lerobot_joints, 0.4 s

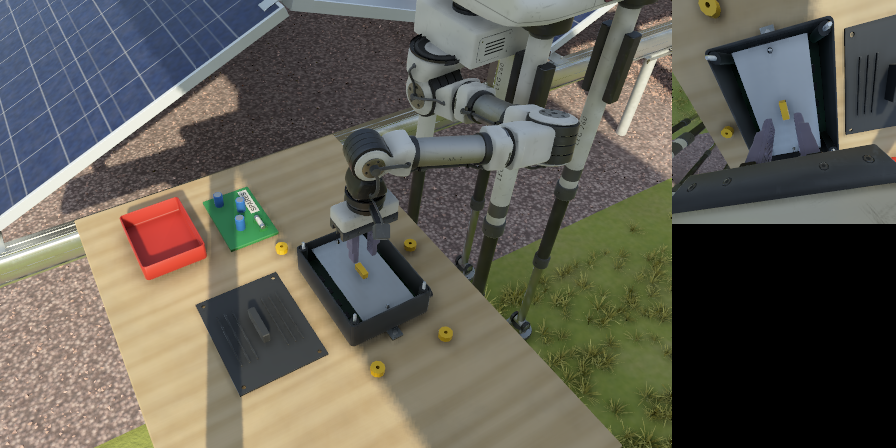R joints -92 104 78 104 74 98 76, 616 288 109, 0 0 -100, 100 -2 0, 28. Torso joints 558. Base. Camera 1036 902 914, -36 -61 -70, -86 51 0
{"j1.pos": -91.7, "j2.pos": 103.8, "j3.pos": 77.6, "j4.pos": 104.2, "j5.pos": 73.5, "j6.pos": 98.1, "j7.pos": 76.1, "grip.pos": 26, "t1.pos": 557.5, "forward.pos": 0.0, "left.pos": 0.0, "turn_left.pos": 0.0}

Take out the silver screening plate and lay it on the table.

{"j1.pos": -91.8, "j2.pos": 102.6, "j3.pos": 79.1, "j4.pos": 105.4, "j5.pos": 74.9, "j6.pos": 96.8, "j7.pos": 75.7, "grip.pos": 26, "t1.pos": 557.5, "forward.pos": -0.2, "left.pos": 0.1, "turn_left.pos": 0.0}
